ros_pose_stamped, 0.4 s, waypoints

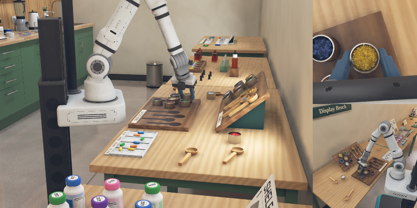R 482 40 49, 27 39 -88, 83 -55 1, 47. Base. Camera 58 -1883 541, 13 96 -26, 99 -14 -1
pose: {position: {x: 0.4821, y: 0.0398, z: 0.0493}, orientation: {x: -0.854, y: -0.459, z: -0.217, w: 0.113}}
gripper: {position: 0.0466}
base: {forward: 0.0000, left: 0.0000, turn_left: 0.000}

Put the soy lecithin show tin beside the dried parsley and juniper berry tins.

pose: {position: {x: 0.4821, y: 0.0402, z: 0.0451}, orientation: {x: -0.854, y: -0.459, z: -0.218, w: 0.112}}
gripper: {position: 0.0415}
base: {forward: 0.0004, left: 0.0000, turn_left: 0.000}
